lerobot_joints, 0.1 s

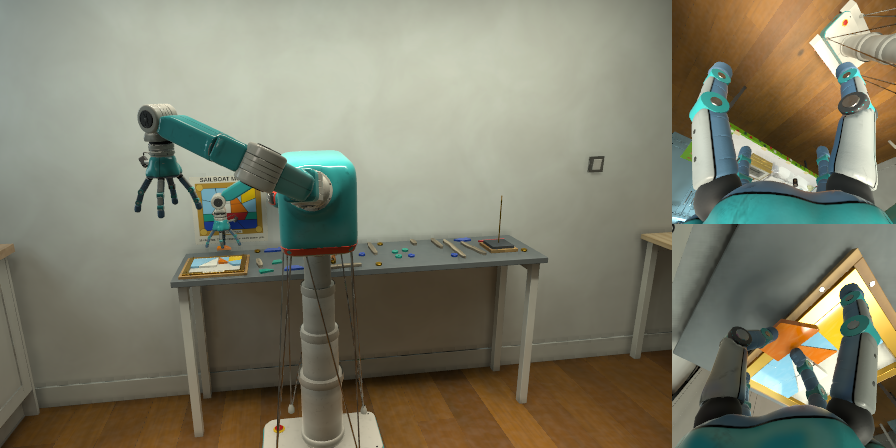R joints 41 77 -69 71 93 -61 -87, 413 -588 70, -1 -1 -100, 2 100 -2, 23, tips 0 -18 123, 76 0 122, 0 19 123, -75 0 122. L joints 92 92 -62 99 -68 110 -57, 390 428 484, 0 0 -100, 0 -100 0, 126, tips 0 73 123, 73 0 123, 0 -73 123, -73 0 123. Torso joints 551. Base. Camera 94 1608 738, -10 -96 -26, -99 11 -2
{"right_j1.pos": 41.4, "right_j2.pos": 76.8, "right_j3.pos": -68.6, "right_j4.pos": 71.4, "right_j5.pos": 92.5, "right_j6.pos": -60.8, "right_j7.pos": -86.8, "right_grip.pos": 19, "right_thumb_x.pos": 0.0, "right_thumb_y.pos": -17.8, "right_thumb_z.pos": 122.9, "right_index_x.pos": 75.9, "right_index_y.pos": 0.0, "right_index_z.pos": 121.8, "right_middle_x.pos": 0.0, "right_middle_y.pos": 19.1, "right_middle_z.pos": 123.0, "right_ring_x.pos": -75.3, "right_ring_y.pos": 0.0, "right_ring_z.pos": 122.0, "left_j1.pos": 91.6, "left_j2.pos": 91.6, "left_j3.pos": -62.3, "left_j4.pos": 99.3, "left_j5.pos": -68.1, "left_j6.pos": 109.9, "left_j7.pos": -56.8, "left_grip.pos": 100, "left_thumb_x.pos": 0.0, "left_thumb_y.pos": 72.7, "left_thumb_z.pos": 123.1, "left_index_x.pos": 72.8, "left_index_y.pos": 0.0, "left_index_z.pos": 123.1, "left_middle_x.pos": 0.0, "left_middle_y.pos": -72.8, "left_middle_z.pos": 123.1, "left_ring_x.pos": -72.8, "left_ring_y.pos": 0.0, "left_ring_z.pos": 123.1, "t1.pos": 551.1, "forward.pos": 0.0, "left.pos": 0.0, "turn_left.pos": 0.0}

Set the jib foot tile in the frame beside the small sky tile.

{"right_j1.pos": 41.5, "right_j2.pos": 76.9, "right_j3.pos": -68.7, "right_j4.pos": 72.3, "right_j5.pos": 92.1, "right_j6.pos": -60.8, "right_j7.pos": -85.8, "right_grip.pos": 7, "right_thumb_x.pos": 0.0, "right_thumb_y.pos": -7.1, "right_thumb_z.pos": 117.7, "right_index_x.pos": 76.4, "right_index_y.pos": 0.0, "right_index_z.pos": 121.4, "right_middle_x.pos": 0.0, "right_middle_y.pos": 2.9, "right_middle_z.pos": 114.9, "right_ring_x.pos": -74.9, "right_ring_y.pos": 0.0, "right_ring_z.pos": 122.3, "left_j1.pos": 91.5, "left_j2.pos": 91.6, "left_j3.pos": -62.3, "left_j4.pos": 99.2, "left_j5.pos": -68.2, "left_j6.pos": 109.9, "left_j7.pos": -56.9, "left_grip.pos": 100, "left_thumb_x.pos": 0.0, "left_thumb_y.pos": 72.7, "left_thumb_z.pos": 123.1, "left_index_x.pos": 72.8, "left_index_y.pos": 0.0, "left_index_z.pos": 123.1, "left_middle_x.pos": 0.0, "left_middle_y.pos": -72.8, "left_middle_z.pos": 123.1, "left_ring_x.pos": -72.8, "left_ring_y.pos": 0.0, "left_ring_z.pos": 123.1, "t1.pos": 551.1, "forward.pos": 0.0, "left.pos": 0.0, "turn_left.pos": 0.0}
